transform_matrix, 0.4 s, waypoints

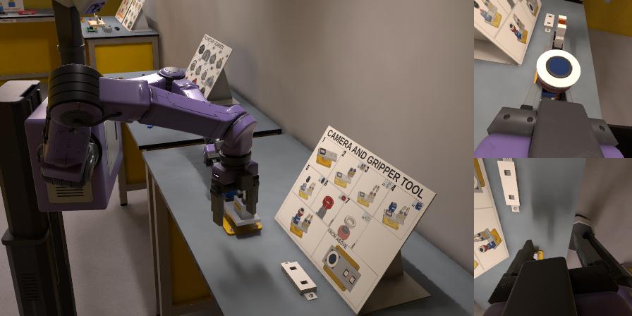R 439 -299 152, 0 0 -100, -87 -50 0, 80. L 447 -18 92, 21 -80 -56, -97 -25 -1, 39. Base. Camera 353 -1289 723, 8 91 -40, 100 -8 1
right matrix: 0.499 -0.866 0.002 0.439 -0.866 -0.499 -0.003 -0.299 0.003 0.000 -1.000 0.152; gripper: 0.080
left matrix: 0.137 -0.967 0.215 0.447 -0.544 -0.254 -0.800 -0.018 0.828 -0.007 -0.561 0.092; gripper: 0.039
base: 0.000 0.000 0.000

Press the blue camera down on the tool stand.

right matrix: 0.499 -0.867 0.000 0.440 -0.867 -0.499 -0.001 -0.300 0.001 0.001 -1.000 0.151
left matrix: 0.144 -0.966 0.216 0.448 -0.553 -0.259 -0.792 -0.018 0.820 -0.005 -0.572 0.091; gripper: 0.029
